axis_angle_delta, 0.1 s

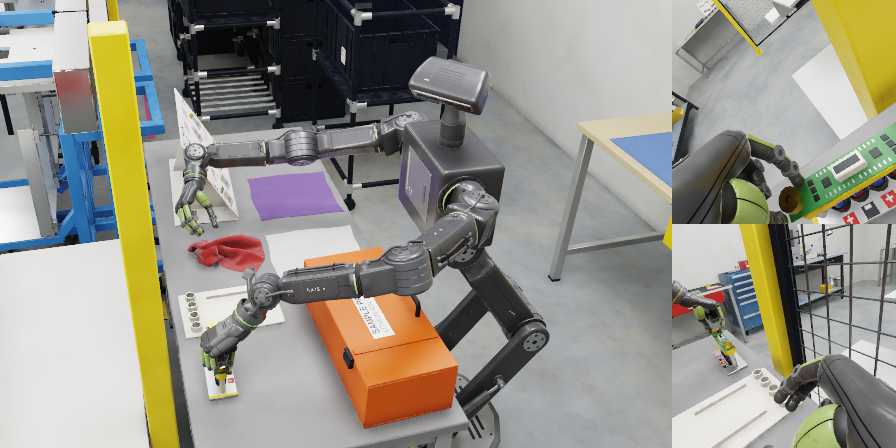R 637 -136 142, -39 64 -66, 79 60 12, 40, tips 15 19 125, 24 74 125, 7 74 125, -10 40 66, -22 39 59. L 663 339 94, 0 0 -100, -100 -4 0, 3, tips -2 -34 124, 31 -59 125, 6 -44 75, -10 -41 67, -21 -40 60. Base. Camera 758 1541 1257, -23 -80 -55, -97 25 3

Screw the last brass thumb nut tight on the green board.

right position: 0.0 0.0 0.0; gripper: 4.0; thumb: 0.0 0.0 0.0; middle: 0.0 0.0 0.0; ring: 0.0 0.0 0.0; little: 0.0 0.0 -0.1
left position: 0.0 0.0 0.0; gripper: 1.2; thumb: 0.7 0.8 0.0; index: -0.7 -0.8 0.0; middle: 0.0 0.0 -0.1; ring: 0.0 0.0 -0.1; little: 0.0 0.0 0.0
base: 0.0 0.0 0.0
